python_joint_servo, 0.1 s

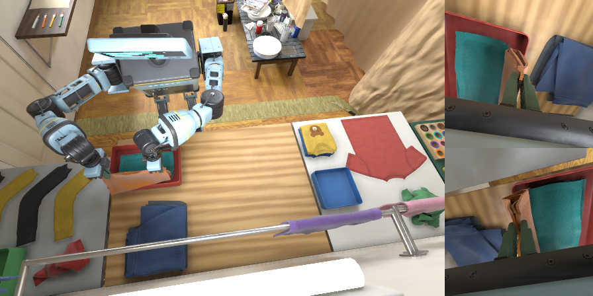R joints 135 46 -85 91 93 -98 -43, 579 -280 975, 12 0 -99, -99 4 -12, 8. L joints 135 -4 -85 57 93 -96 -30, 589 -58 973, 11 -1 -99, 99 -3 11, 7. Torso joints 320. Base. Camera 941 130 1835, -42 9 -90, 18 98 2
right.servo_j([2.349, 0.809, -1.485, 1.582, 1.631, -1.716, -0.754])
right.gripper.move(0.008)
left.servo_j([2.352, -0.070, -1.486, 1.002, 1.615, -1.677, -0.523])
left.gripper.move(0.007)
torso.move(0.320)
base.move(0.000, 0.000, 0.000)

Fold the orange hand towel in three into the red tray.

right.servo_j([2.337, 0.840, -1.516, 1.643, 1.615, -1.665, -0.722])
right.gripper.move(0.004)
left.servo_j([2.338, -0.040, -1.523, 1.083, 1.618, -1.633, -0.477])
left.gripper.move(0.006)
